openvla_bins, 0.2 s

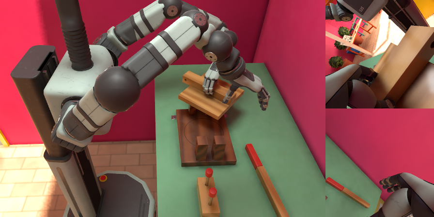R 222 -20 752, 0 72 69, 100 5 -5, 81, tips 13 -10 103, 18 89 104, 3 89 105, -11 90 102. L 200 -84 1127, 10 76 64, 65 -54 54, 39, tips 13 -15 105, 18 -67 105, 4 -67 105, -10 -67 102. Base. Camera 892, -1 -72 -70

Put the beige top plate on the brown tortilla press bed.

128 128 128 128 128 128 255 128 128 128 128 128 128 128 128 128 128 128 128 122 136 120 128 150 149 76 128 128 128 128 128 128 128 128 128 128 128 128 128 128 128
